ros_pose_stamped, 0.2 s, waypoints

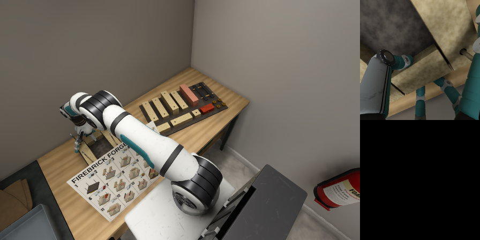R 736 146 52, 0 0 -100, 100 1 0, 47, tips 0 -31 146, 110 -36 130, 18 27 146, -18 26 146, -109 -35 131. Base. Camera -3 135 900, 43 -43 -79, -70 -71 0
pose: {position: {x: 0.7357, y: 0.1463, z: 0.0521}, orientation: {x: -0.704, y: -0.710, z: 0.003, w: 0.001}}
gripper: {position: 0.0471}
thumb: {thumb_x: 0.0000, thumb_y: -0.0309, thumb_z: 0.1460}
index: {index_x: 0.1104, index_y: -0.0358, index_z: 0.1301}
middle: {middle_x: 0.0176, middle_y: 0.0266, middle_z: 0.1460}
ring: {ring_x: -0.0177, ring_y: 0.0265, ring_z: 0.1460}
little: {little_x: -0.1093, little_y: -0.0355, little_z: 0.1308}
base: {forward: 0.0000, left: 0.0000, turn_left: 0.000}

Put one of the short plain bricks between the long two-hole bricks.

pose: {position: {x: 0.7358, y: 0.1465, z: 0.0519}, orientation: {x: -0.704, y: -0.710, z: 0.003, w: 0.001}}
gripper: {position: 0.0344}
thumb: {thumb_x: 0.0000, thumb_y: -0.0320, thumb_z: 0.1460}
index: {index_x: 0.1104, index_y: -0.0368, index_z: 0.1301}
middle: {middle_x: 0.0177, middle_y: 0.0276, middle_z: 0.1461}
ring: {ring_x: -0.0178, ring_y: 0.0265, ring_z: 0.1470}
little: {little_x: -0.1091, little_y: -0.0358, little_z: 0.1303}
base: {forward: -0.0002, left: 0.0001, turn_left: 0.000}
